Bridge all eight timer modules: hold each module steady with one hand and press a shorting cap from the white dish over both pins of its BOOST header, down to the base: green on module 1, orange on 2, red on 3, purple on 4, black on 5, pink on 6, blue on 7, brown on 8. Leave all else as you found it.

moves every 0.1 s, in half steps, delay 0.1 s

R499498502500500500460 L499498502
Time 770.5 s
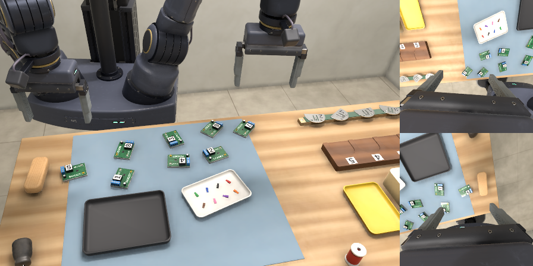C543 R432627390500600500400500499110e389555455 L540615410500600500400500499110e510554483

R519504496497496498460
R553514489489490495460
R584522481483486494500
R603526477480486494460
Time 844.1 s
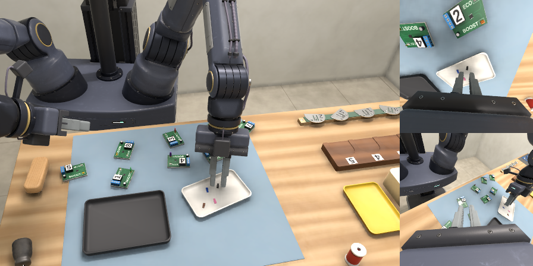C543 R445631390554561558584467457013e363590416 L517662377496593464599500490013e510559460

L499508502
L499502502
hold
hold
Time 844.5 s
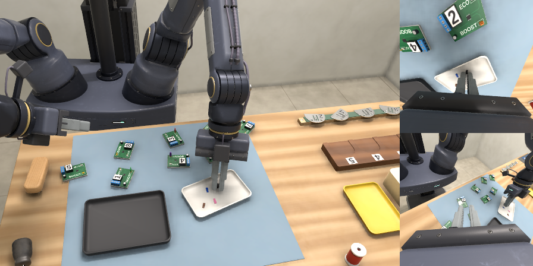C543 R445631390554561558584467457013e363589416 L517664377496593464599500489004e511560459

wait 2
L498488503
L498476503498504499500
R498498503 L491464503496522488500
L480460509494544477500
R498500503499498497500 L467460514490562467500
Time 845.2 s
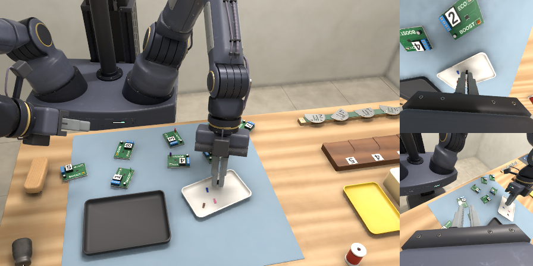C543 R445631390554561558584467457013e362589416 L515658378497593463597494477004e510557464

R501502503499496494500 L458466518489572462500
R502502504499494494500 L448472521491578456500
R501504506499494494500 L444476523493576455500
R503504507499494494500 L441480524493574455500
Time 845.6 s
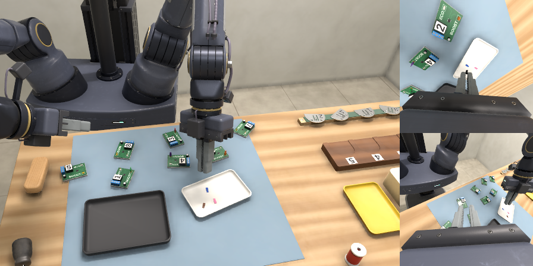C543 R445631390554559560584464460013e362591415 L506652382503590456565465433004e508555473

R503504507499496494500 L441484524494574453500
R503506507499494494500 L444486523496572452500
R503506507500494493500 L441488524497572450500
R505506508500494493500 L441490524499570450500
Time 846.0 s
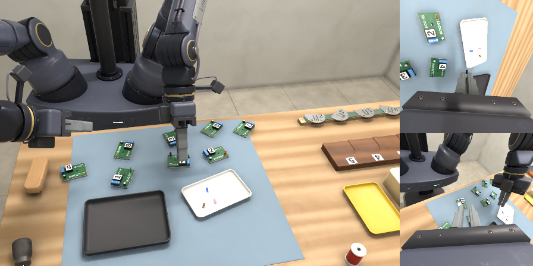C543 R446633391554558562584461463013e362592414 L495649386508586450513450415004e507554478

R505506508500494493500 L443490525500568448500
R505506508499496494500 L443490525500566448500
R506508509499496494500 L441492524502568446500
R505508510500494493500 L443494522504566446500
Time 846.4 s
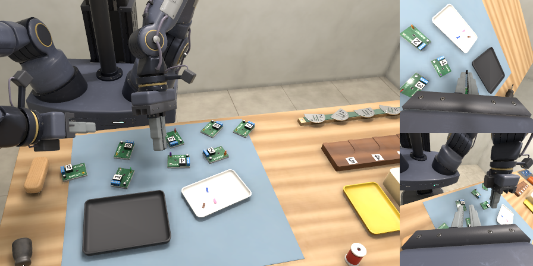C543 R447634393554555564584456467013e362594413 L482647391514582444449458425004e506553479

R505508510500494493500 L441494524505566441500
R505508510500494493500 L443494525505564441500
R507508512498494492500 L444494523506564442500
R510510511498494492500 L447496523508562441500
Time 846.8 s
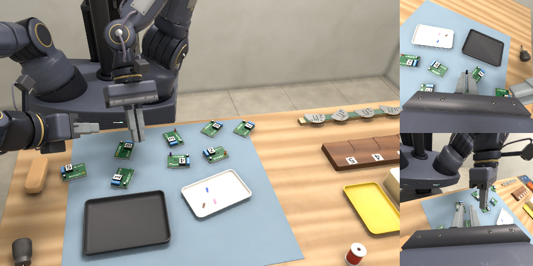C543 R448636395554552566583452471013e362597412 L470646396519577439408492462004e503553475

R510510514500496493500 L449498524510560437500e471500460
R509510515499496494500 L456498519509554442500
R509510515499496494500 L465498513508548448500
R508508513499496494500 L477498509506536461500
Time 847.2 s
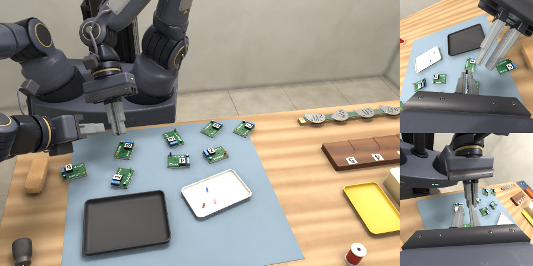C543 R450639397554550568581447474013e362599411 L458645401524570433410541511004e495553466

R506506509 L488498507504522476500
R505504508 L497498505502510489500
R502500504
hold
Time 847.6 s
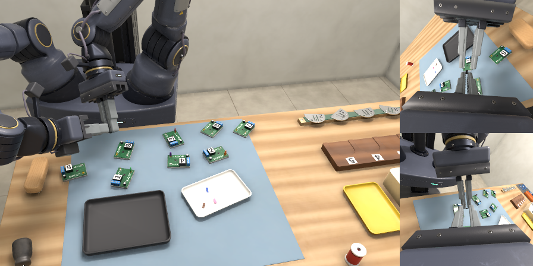C543 R452640399554549569580445476013e362600410 L455645402526568431420555524004e494553465

L500500500
hold
hold
R501500503
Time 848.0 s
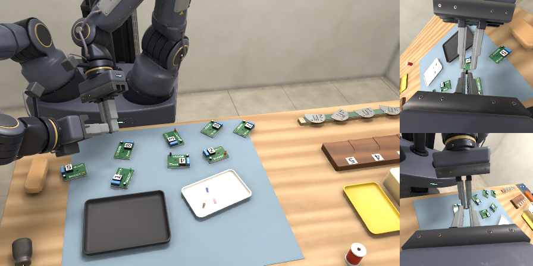C543 R452640399554549569580445476013e362600410 L456645401526568432420554524004e494553465

L502500501
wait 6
R507504507
R513508513500500500487
R508506513
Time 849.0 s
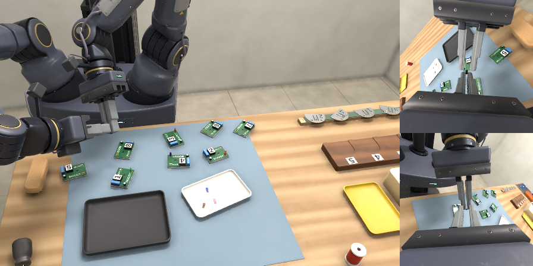C543 R453641400554549569580445476013e363600410 L456645401526568432420554524004e494553465

R503502507
R501500503
hold
hold
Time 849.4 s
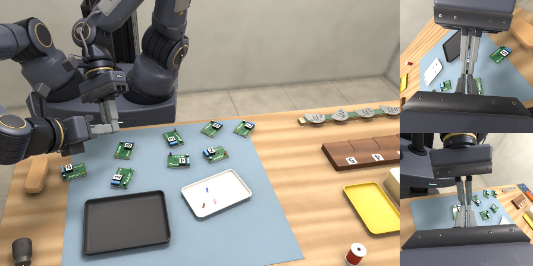C543 R454642401554549569580445476003e363600410 L456645401526568432420554524004e494553465

hold
hold
L499498502498500499510
L499498502498500499509
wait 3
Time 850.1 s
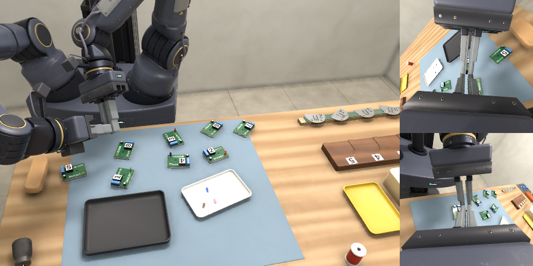C543 R454642401554549569580445476003e363600410 L456645401526568431420555524014e493553465

hold
R497496498 L498496506500500500540
R493492493 L497490512500500500540
R483486482492496505500 L486482517500494507540
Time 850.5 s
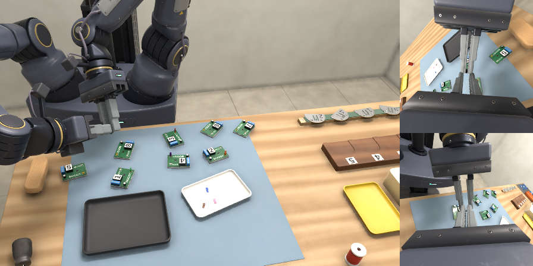C543 R453641400554549569580445475003e363600410 L455644402526568431420555524013e494552466

R471482464480490513500 L471476519500484519540
R465488456468480524500 L455484507499470531540
R465500456456472535500 L439500487502456542539
R466514461451466542500 L431520470501450546500
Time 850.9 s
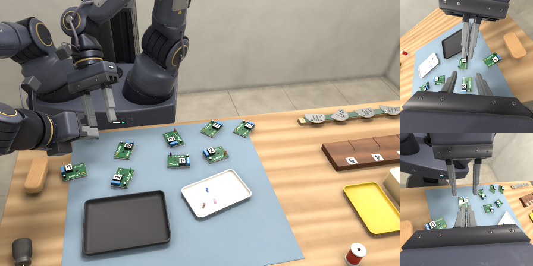C543 R447639392540566563588453493003e368596411 L448641404525572435409540510052e493552466

R470526469452462545500 L433534459499450545500
R475536479458464542500 L446546455500454540500
R482544488468470539500 L459556457502460534500
R486544496476476530500 L472556465501468524500
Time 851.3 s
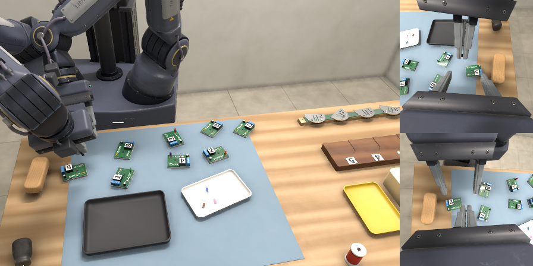C543 R441645386501590543595486528003e382590414 L435650395523580445404510474069e481556453

R491536503486484517500 L486544477500482514500
R496522507493494507500 L496526488500492507500
hold
R499500502 L502500501499500502500
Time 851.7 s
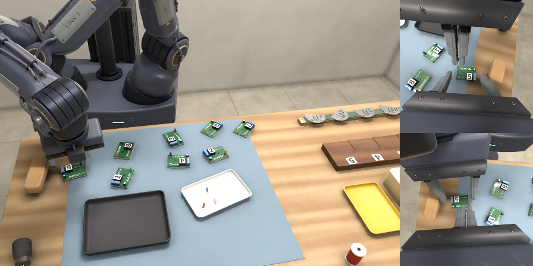C543 R439652386487593534593500537003e387588415 L432658390522583448407501462069e475560445

R499498502500500500500
hold
hold
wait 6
L499508502
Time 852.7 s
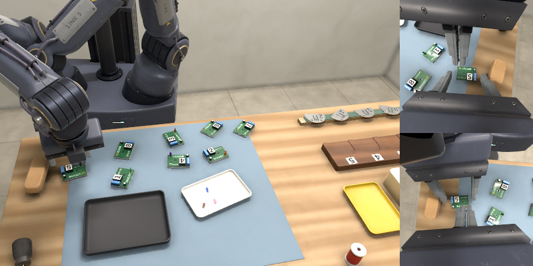C543 R439652386487593534593500537003e387588415 L432658390521583448407500462069e475560445

R501502503 L498516503
R496516509 L499522502
R493528515 L499524502500500500474
R494524513500498500500 L499518502
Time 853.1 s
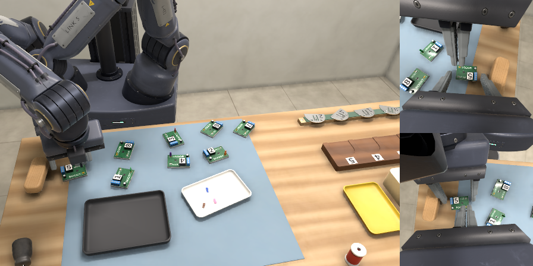C543 R439656387487593534593500537003e385589415 L432663390521583448407500462069e473561443

R497516508 L499508502
R500506504 L501502503
hold
hold
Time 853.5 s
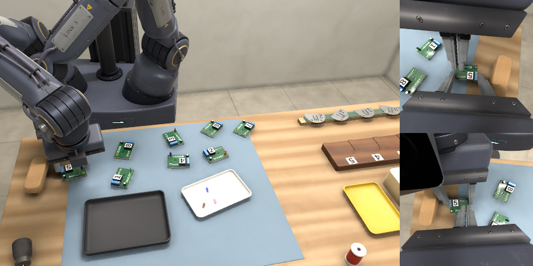C543 R438658388486593534592500538003e385589414 L432664390521583448407500462054e472561443

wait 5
R499500502
R499504502499502502500
R501506503
R501508503
R501510503
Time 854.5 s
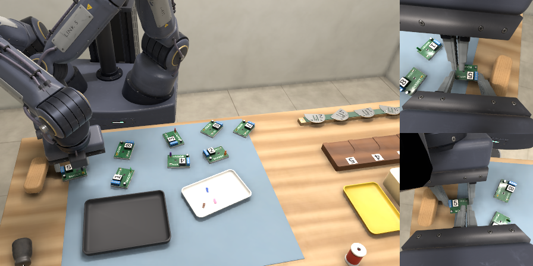C543 R438659388486593533593501538003e385589414 L432664390521583448407500462054e472561443

R499510502
R499510502
R499508502
R499506502
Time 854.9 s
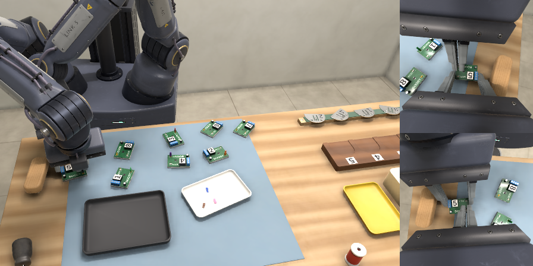C543 R438660388486593534593500538003e385590414 L432664390521583448407500463054e472561443

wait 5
R499506502500500500510 L502502501500500500512
hold
hold
hold
hold
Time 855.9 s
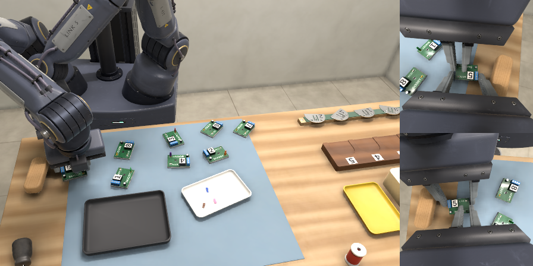C543 R438662388486593534593500538013e385590414 L432664390521583448407500463065e472561443

hold
hold
L499498502
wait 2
R502482501 L500482504
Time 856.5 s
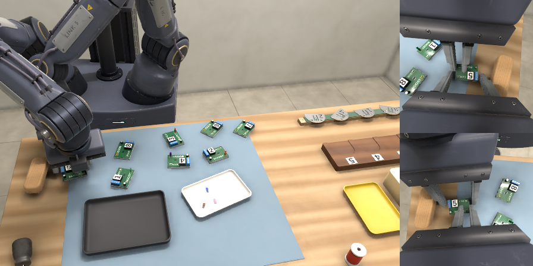C543 R438661388486593534593500538013e385590414 L432664390521583448407500463066e472561443

R504464498498502499500 L501466506
R507446493495514497500 L509452504
R513438487494530494500 L526448500502502501460
R525432476494546491500 L553450492503504499460
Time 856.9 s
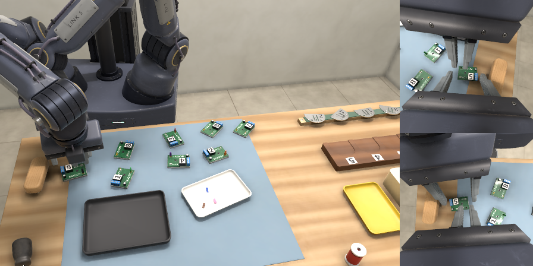C543 R440651386492594532596499527013e384586416 L435655390520583448407500463066e478558448

R536430466495560490500 L580458483504504500460
R541436462497566486500 L595470478504504500500
R544442457501568484500 L604478472504504500460
R546452458505566484500 L607488471504506500466
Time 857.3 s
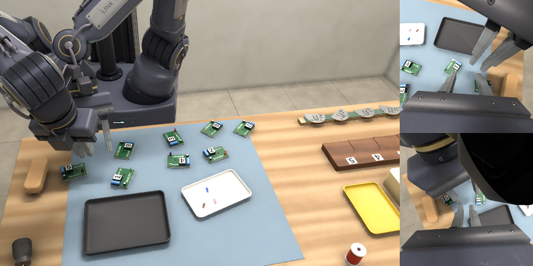C543 R447638379513595529599491486013e384584418 L451648386519585450406501466040e490556455

R549454458511568483500 L614494467503506502500
R549458461514566483500 L613500469503504502500
R548464459516564482500 L609504468504504500500
R551466459522564481500 L613508466504506500500
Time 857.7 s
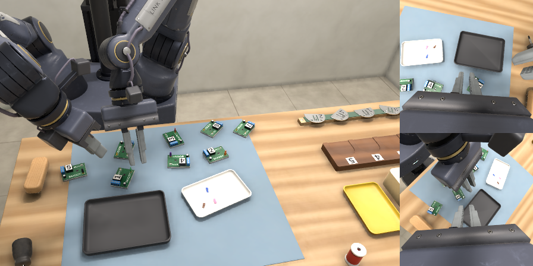C543 R458629369538589524578483439013e387586417 L476648379515586452405500470013e502555462

R549470461526560479500 L610512466504506500500
R550472463531558477500 L610516466504506500500
R550476463534556477500 L604524468
R550484468533552479500 L594532473502504501500
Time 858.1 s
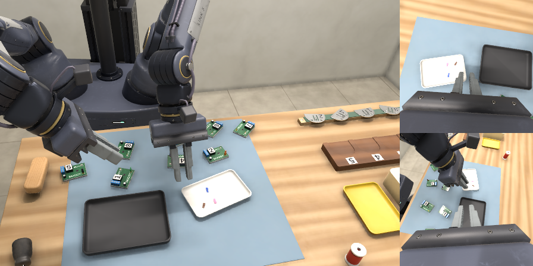C543 R471622359564574519535494406013e391592413 L504652370512588455403500474013e510558462

R542490475532544480500 L576536478502506501500e535524472
R530496486525532483500 L548532486503504499500
R520502494518520488500 L525528495
R508502503508508495500 L506514499500502500500
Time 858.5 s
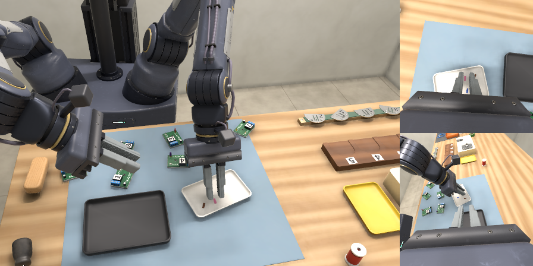C543 R478621355576564515511509401013e391594412 L515659367510589457403500477013e515562458

R501500503503502499500
hold
hold
hold
hold
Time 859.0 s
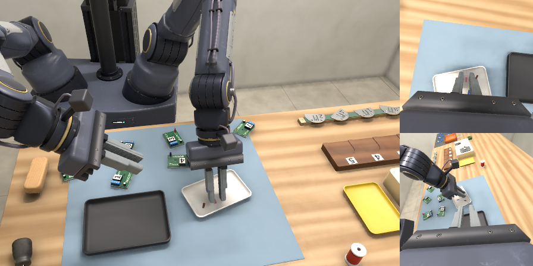C543 R479622355577562515509512401013e391595412 L516660367510589456403500477013e516563456

R497498505 L496496502
R495498504
hold
hold
hold
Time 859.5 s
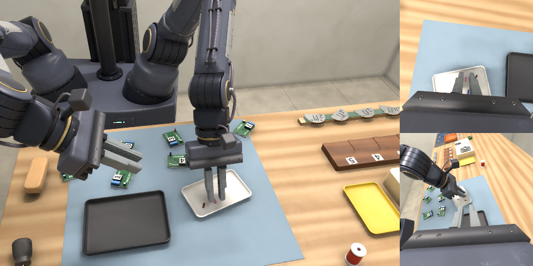C543 R479622356577562515509512401013e390594412 L516660367510589456403500477013e515563456

hold
R498498503
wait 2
L498510503
L496518502500498500487
L497516501
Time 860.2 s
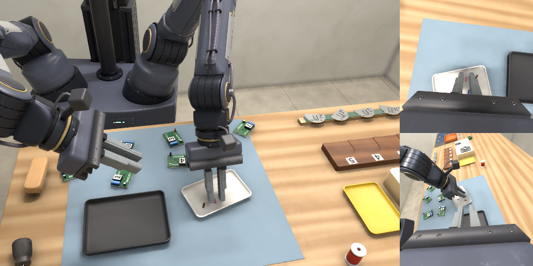C543 R479622356577562515509512401013e390594412 L516662367510589456403500477013e515563456

L499508502
hold
L499500502
hold
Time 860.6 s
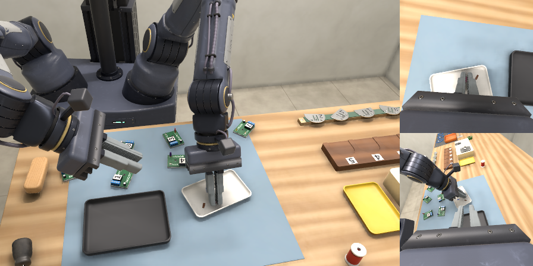C543 R479621356577562515509512401013e390594412 L515664367510589456403500477005e515563455

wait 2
L499488502
L497474501501498503500
L494456498503488514500
L486444496508474532500
L476440494516460546500
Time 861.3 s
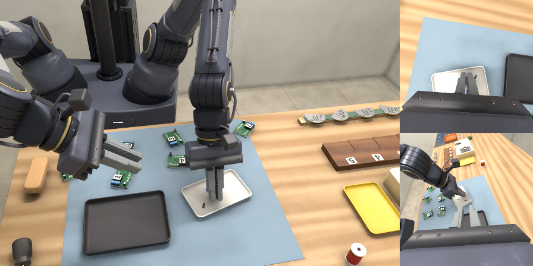C543 R479622356577562515509512401013e390594412 L515659366508590458404496473005e516563457

L465442492522450557500
R501500503 L458452487528446559500
R503504502 L458460487532446557500
R509508504 L457464486538444556500
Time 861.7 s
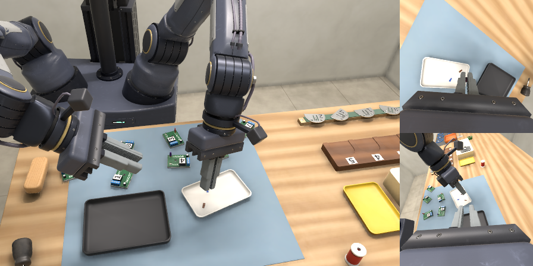C543 R479622356577562515509511401013e390594412 L509647364484594471427469439005e518565455

R516512505 L457466486543444552500
R522516507 L455470488548446550500
R525520509498500499500 L457474489552446548500
R528522509 L463480490552452541500
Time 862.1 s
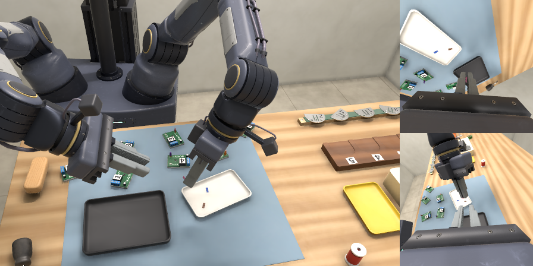C543 R482625356577562515509512401013e392596411 L499640361455589488473474407005e519571445

R528524509 L468484491549460534500
R524520506 L478490493537472527500
R516514505 L489494498525482516500
R507504504 L494496501512492508500
